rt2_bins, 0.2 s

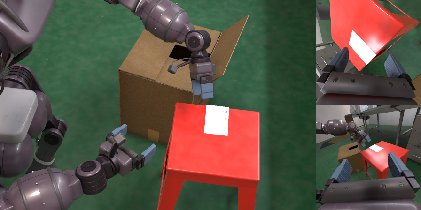R 566 -96 641, 54 84 -7, 84 -54 -1, 94. L 735 242 517, 20 -57 -79, -27 75 -61, 94. Camera 702 -995 1760, -6 68 -73, 99 13 3

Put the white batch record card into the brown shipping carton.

0 128 128 128 128 128 128 0 128 128 128 127 128 128 0
